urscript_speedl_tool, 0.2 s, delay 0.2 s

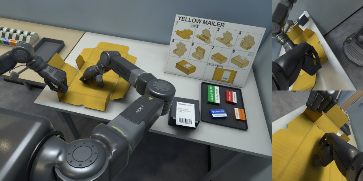R -198 714 614, 0 100 1, -97 0 23, 27, tips 16 18 106, 16 76 107, 6 44 75, -10 40 66, -21 39 60. L -329 663 529, 0 100 0, -97 0 23, 0, tips 18 -37 106, 20 -51 105, 6 -46 69, -10 -40 59, -21 -40 53. Base. Camera 712, 2 77 64, 100 -3 0

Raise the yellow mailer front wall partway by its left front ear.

speedl(in_tool([0.000, 0.000, 0.000, 0.01, 0.00, 0.02]), a=5) # right
rq_move(179) # right
set_thumb([0.000, 0.000, 0.000]) # right
set_index([0.000, 0.000, 0.000]) # right
set_middle([0.000, 0.000, 0.000]) # right
set_ring([0.000, 0.000, 0.000]) # right
set_little([0.000, 0.000, 0.000]) # right
speedl(in_tool([-0.086, 0.002, -0.018, 0.00, 0.00, 0.00]), a=5) # left
rq_move(255) # left
set_thumb([0.000, 0.000, 0.000]) # left
set_index([0.003, 0.009, -0.002]) # left
set_middle([0.000, 0.000, -0.006]) # left
set_ring([-0.005, -0.005, -0.006]) # left
set_little([0.000, 0.000, 0.000]) # left
set_base([0.000, 0.000, 0.00])
